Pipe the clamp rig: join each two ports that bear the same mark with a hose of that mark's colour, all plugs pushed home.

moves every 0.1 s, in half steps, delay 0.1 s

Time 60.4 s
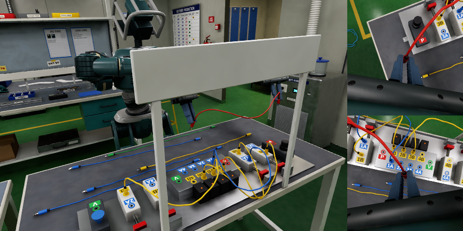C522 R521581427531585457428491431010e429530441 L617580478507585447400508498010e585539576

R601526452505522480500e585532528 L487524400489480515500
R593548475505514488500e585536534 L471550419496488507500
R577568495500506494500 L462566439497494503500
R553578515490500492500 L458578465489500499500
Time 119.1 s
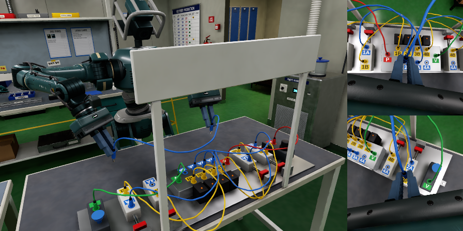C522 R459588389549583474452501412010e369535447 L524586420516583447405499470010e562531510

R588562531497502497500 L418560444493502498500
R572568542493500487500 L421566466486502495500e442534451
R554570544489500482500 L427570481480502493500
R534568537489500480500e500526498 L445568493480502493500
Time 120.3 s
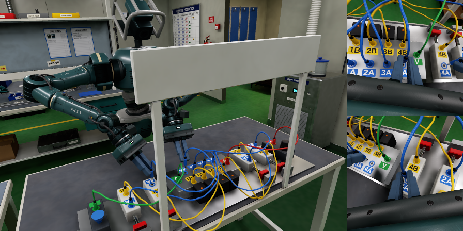C522 R475610400563571467452501412010e375545443 L505608413520570432404499470010e547546498

hold
R500506500 L499506502
R498512500 L499514502
R498520499 L499522502
R498522499 L500524500
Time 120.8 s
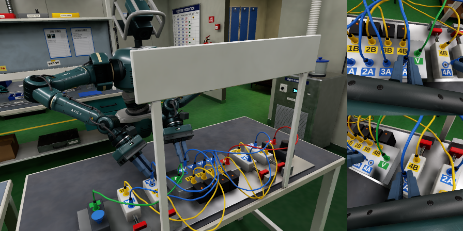C522 R475613400562571467452501412010e376546443 L504611414520570432404499470010e547548498

R500522500 L500526500
R500518502 L500522500e493508496
R500512500 L498514500
hold
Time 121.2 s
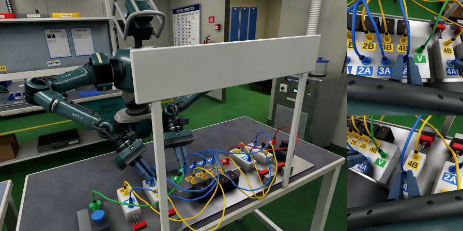C522 R475616400563570466452501412010e376548443 L504615413521570431404499470010e546550497

hold
hold
hold
hold
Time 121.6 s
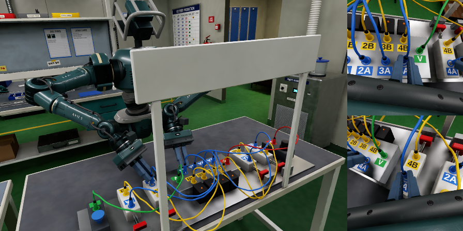C522 R475616400563570466452501412010e376548443 L504615413521570431404499470010e546550497

hold
hold
hold
R500510500 L500508502
R498520500 L500518502
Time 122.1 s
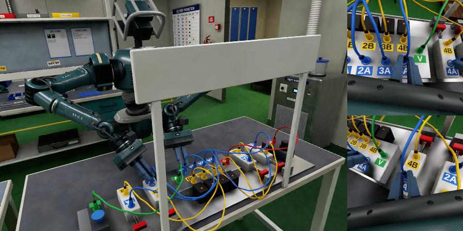C522 R475616400563570466452501412010e376548443 L504615414521570431404499470010e546550497

R498526500 L500524502
R498526500 L499524502
R498530500 L499528502
R496534501 L499530502
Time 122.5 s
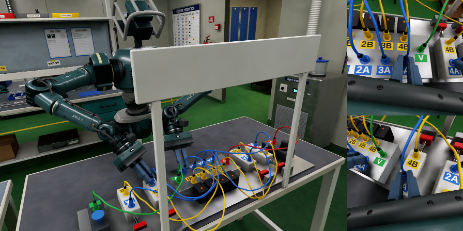C522 R475618400564568465452500412010e376550443 L504617414521568430405499470010e545552497

R496540501 L499530502
R496544501 L499536504
R496540501 L499540504
hold
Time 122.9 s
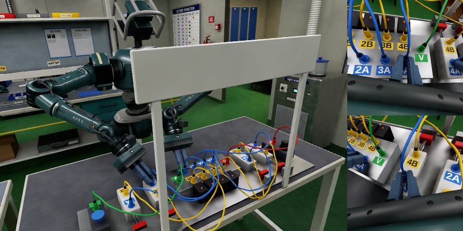C522 R475619400565568465452500412010e376551443 L504617414522567429405499470010e545553497

hold
R496522501 L499520504
R497508503506500509513 L499502504509500504513
R497504503 L499498504
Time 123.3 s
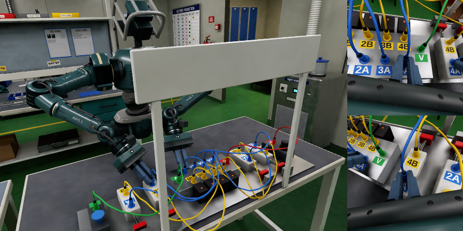C522 R475619400564569466452501412012e376550443 L504617414521568430405499470011e546552497

hold
hold
R500498500
R494494501 L499496504
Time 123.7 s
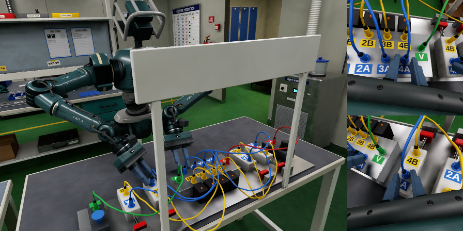C522 R475619400562571467452501412023e376550443 L504617414521570431405499470023e546552497

R489488505 L497488511e502484500
R478476510 L494476524
R469464516500500500527 L492464533500500500527
R455452518 L492452543
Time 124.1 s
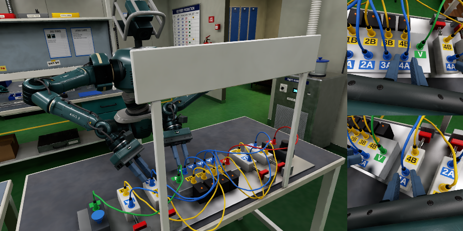C522 R469613403562571467452501412028e371547445 L503611420521570431405499470030e548548498

R447442519e442470533 L494442551e517482508
R441434521 L496436559
R439432521 L497432561e526444520
R439434520 L498432558e519436520
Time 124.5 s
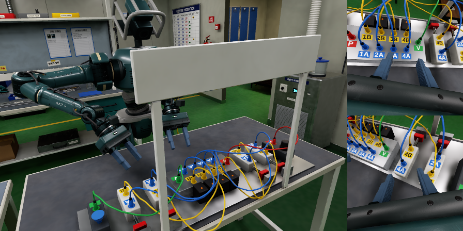C522 R458600407562571466452500412050e357542454 L502598431520570431404499470050e554540502

R445438518 L497438554
R458454513 L498454542
R473468509 L501468527
R486486503 L501488512
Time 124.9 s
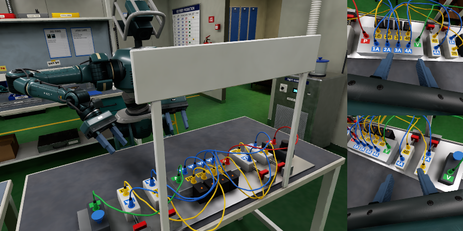C522 R449590410562571466452500412050e348542462 L502588440520570431404499470050e557533506

L499496502
hold
hold
hold
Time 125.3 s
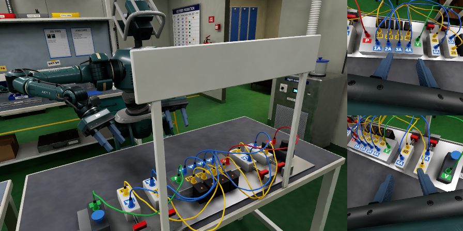C522 R448589410562571466452500412050e348542463 L501587440521570431405499470050e557532506

hold
hold
hold
hold
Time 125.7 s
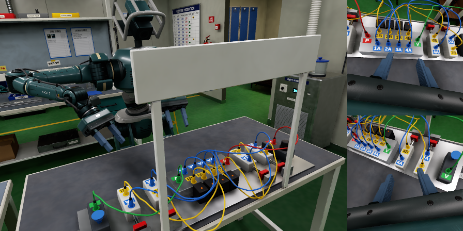C522 R448589410562571466452500412050e348542463 L501587440521570431405499470050e557532506

hold
hold
hold
hold
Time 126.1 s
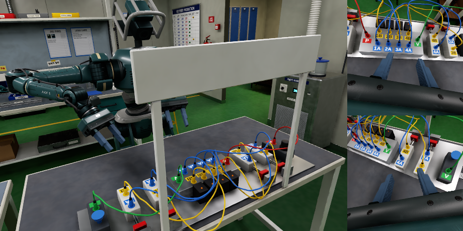C522 R448589410562571466452500412050e348542463 L501587440521570431405499470050e557532506

done
